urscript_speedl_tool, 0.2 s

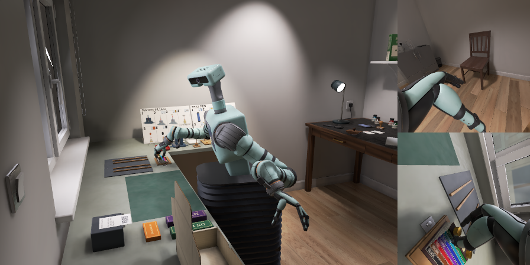R -265 605 1813, -12 91 39, -95 0 -30, 14, tips 13 20 104, 13 59 105, 6 36 61. L 285 533 865, -18 82 -54, -94 2 34, 81, tips 13 10 103, 18 -89 104, 3 -90 105. Base. Camera 649, -1 24 97, 100 2 0

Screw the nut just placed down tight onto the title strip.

speedl(in_tool([-0.001, -0.002, 0.003, 0.00, 0.61, 0.00]), a=5) # right
rq_move(209) # right
set_thumb([0.000, 0.000, 0.000]) # right
set_index([0.000, 0.000, 0.000]) # right
set_middle([0.000, 0.003, 0.005]) # right
speedl(in_tool([0.000, 0.000, 0.000, 0.00, 0.00, 0.00]), a=5) # left
rq_move(0) # left
set_thumb([0.000, 0.000, 0.000]) # left
set_index([0.000, 0.000, 0.000]) # left
set_middle([0.000, 0.000, 0.000]) # left
set_base([0.000, 0.000, 0.00])
